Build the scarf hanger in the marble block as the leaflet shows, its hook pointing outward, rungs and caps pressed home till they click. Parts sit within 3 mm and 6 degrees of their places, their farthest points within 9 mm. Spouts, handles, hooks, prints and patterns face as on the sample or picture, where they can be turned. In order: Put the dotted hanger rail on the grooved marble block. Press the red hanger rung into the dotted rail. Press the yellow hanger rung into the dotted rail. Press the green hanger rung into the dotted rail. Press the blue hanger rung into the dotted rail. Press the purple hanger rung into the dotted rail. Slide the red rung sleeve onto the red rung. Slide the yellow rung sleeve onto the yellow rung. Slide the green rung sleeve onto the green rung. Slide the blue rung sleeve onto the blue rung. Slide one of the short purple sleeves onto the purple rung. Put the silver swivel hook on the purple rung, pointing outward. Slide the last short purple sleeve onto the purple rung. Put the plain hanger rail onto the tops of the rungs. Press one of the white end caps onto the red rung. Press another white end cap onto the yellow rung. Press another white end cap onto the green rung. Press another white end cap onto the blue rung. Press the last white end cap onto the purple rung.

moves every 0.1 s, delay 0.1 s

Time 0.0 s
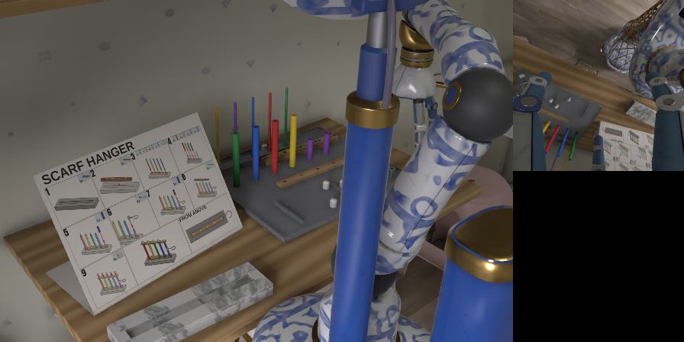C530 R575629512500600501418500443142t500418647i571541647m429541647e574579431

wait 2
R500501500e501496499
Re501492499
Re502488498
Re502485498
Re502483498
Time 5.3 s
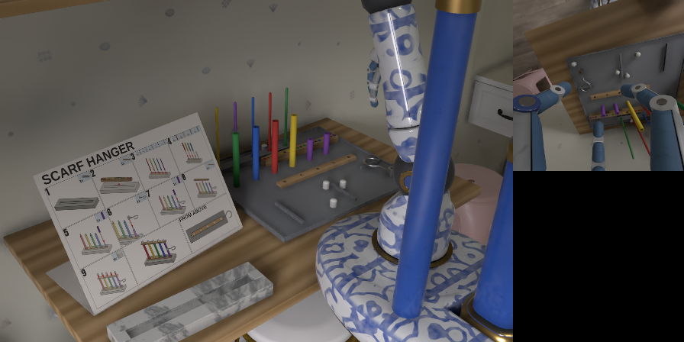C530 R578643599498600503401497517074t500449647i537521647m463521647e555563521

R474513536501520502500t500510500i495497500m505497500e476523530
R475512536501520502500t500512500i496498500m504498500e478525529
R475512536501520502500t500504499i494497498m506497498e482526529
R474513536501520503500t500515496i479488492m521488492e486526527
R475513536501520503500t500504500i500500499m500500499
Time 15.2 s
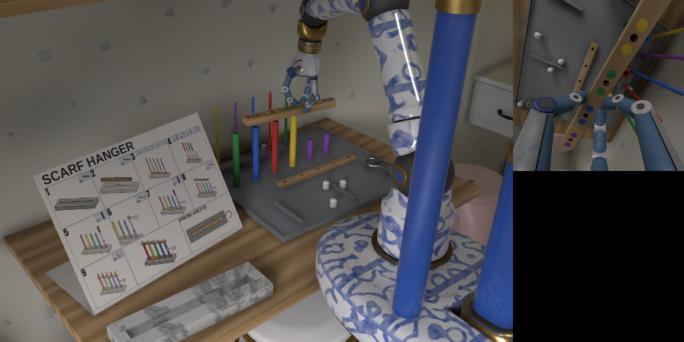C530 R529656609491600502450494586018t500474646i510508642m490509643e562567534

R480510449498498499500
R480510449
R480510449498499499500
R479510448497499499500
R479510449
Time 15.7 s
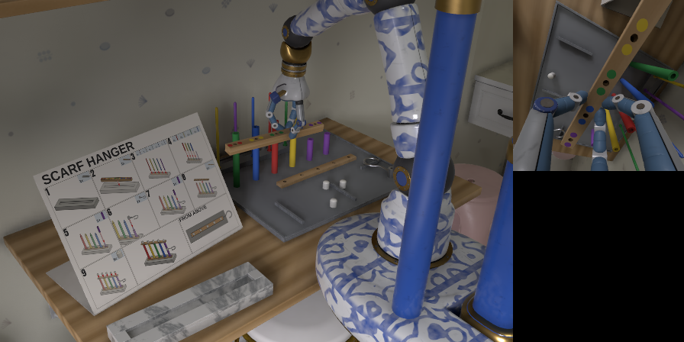C530 R518662582493600500448496585018t500474646i510508642m490509643e561561520

R479511449498500499500
R479511449498499499500
R479511449498499499500
R480511450
R479511449498499500500
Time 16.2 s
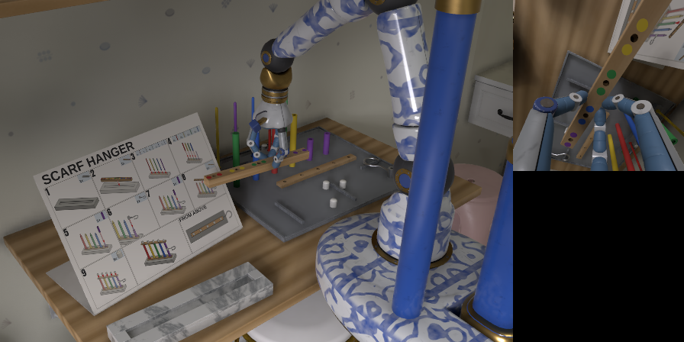C530 R506668555494600497447499585018t500474646i510508642m490509643e559559511

R479511449498499499500
R479511449498499499500
R479511449
R479511449498500500500
R479511450498500499500
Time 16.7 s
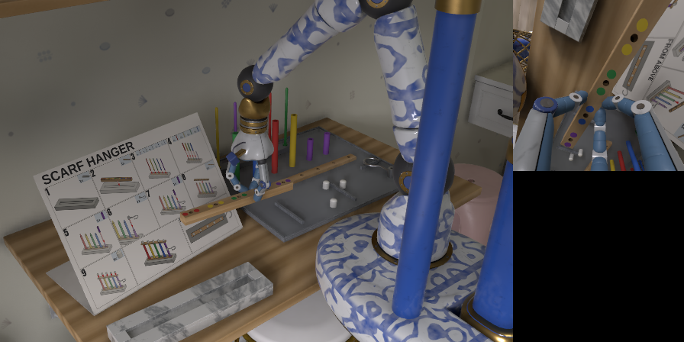C530 R495674528496600495446502584018t500474646i510508642m490509643e553559506

R479511450498499499500
R479511449498499500500
R480512449498499500500
R480513450
R479514451498499499500
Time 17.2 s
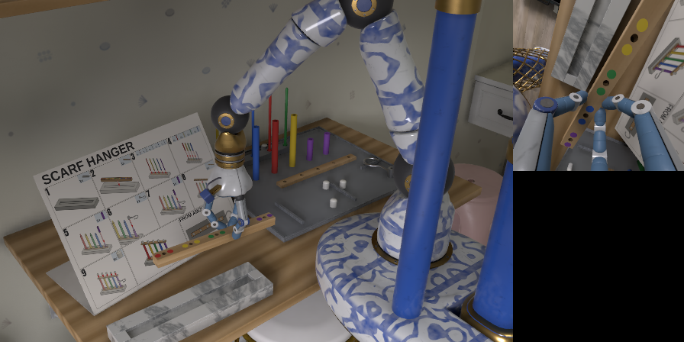C530 R484681501498600493445505583018t500474646i510508642m490509643e542563502

R480516452
R483520460498500500500
R488521470
R493516483
R497510493
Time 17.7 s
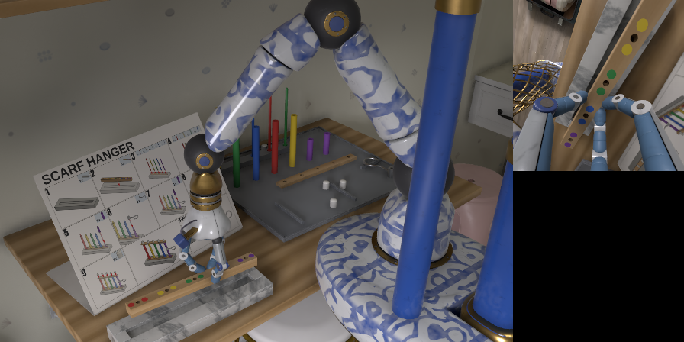C530 R475691480499600491445507583018t500474646i510508642m490509643e530570496

R500505498
hold
hold
R500499501
hold
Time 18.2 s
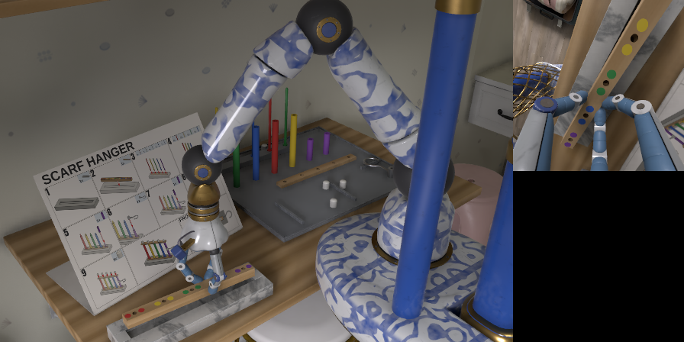C530 R474693479498600490445507583018t500474646i510508642m490509643e529571496

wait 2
R500500500
R500501500
R500502500501499500500
R500503501
R500504501502499500500t500522489i503486497m496487498
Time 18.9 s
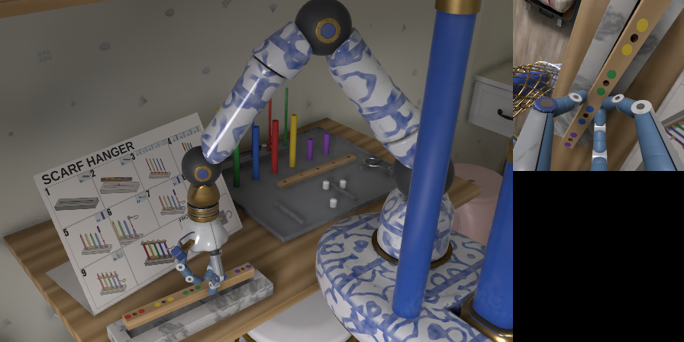C530 R474694479499600491444507583018t500474646i510508642m490509643e528571496

R500505501502499501500
R501505501502499501500
R501505501502499500500
R500505501
R500504500
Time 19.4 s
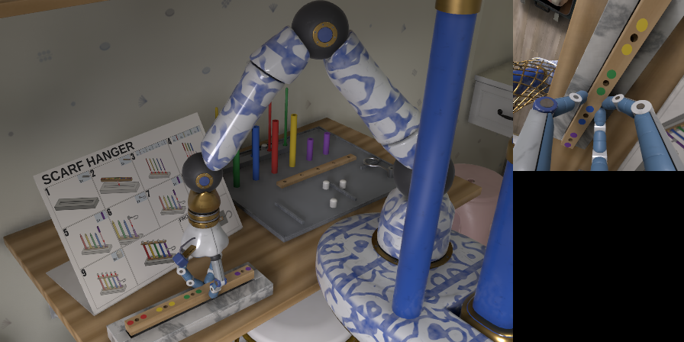C530 R474697480499600495443504582018t500474646i510508642m490509643e526572494

R500503500
R500503500
R500502500
hold
hold
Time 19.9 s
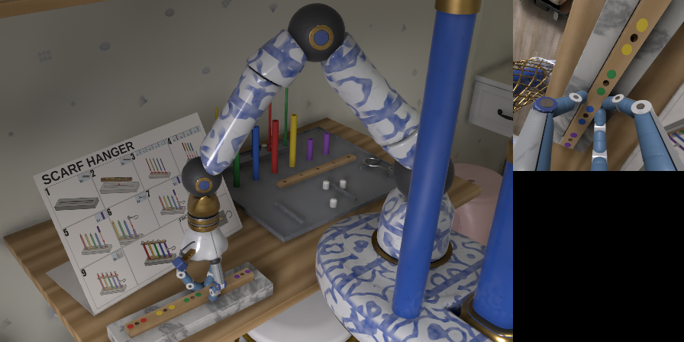C530 R474698479498600495442504582018t500474646i510508642m490509643e525573494

R500500500
R500501500
R500501500
R500502500t500517493i500493499m499494499
R500501500t500506498i501497500m499497500
Rt500499500i501500500m499500500
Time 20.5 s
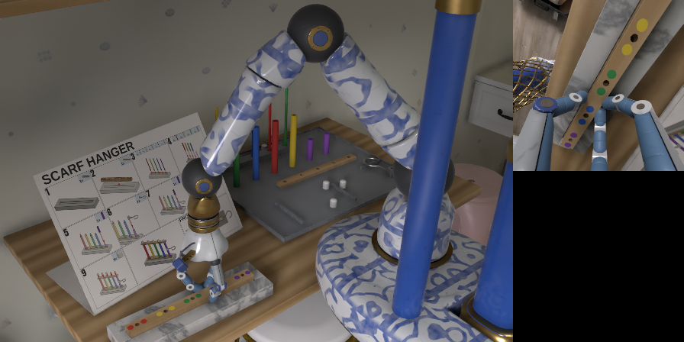C530 R474699479499600494443504582020t500473646i510510643m490510643e525573494

Rt500498500i502500500m498500500
Rt500498500
Rt500498500i503501500m497501500
Rt500494500i509503501m491503501
Rt500491501i516506503m484506503
Rt500490500m485505503
Rt500492501i510504503m489504503
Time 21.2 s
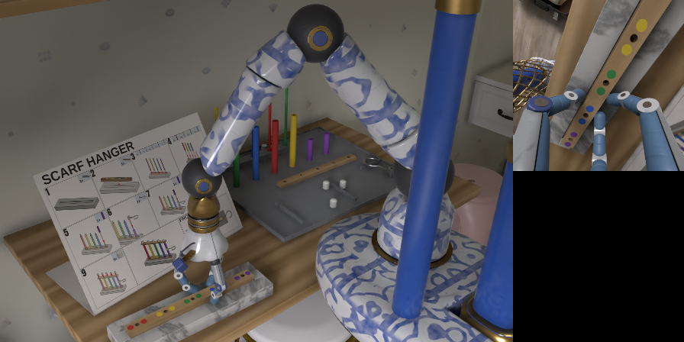C530 R474698479498600494442504582042t500465646i523514645m480513644e525573494

Rt500498500m490504503
Rt500504500i504501501m490504503
Rt500506500i504501501m489504503
Ri504501501m489504503
R501502501500500500500i503501501m489504504
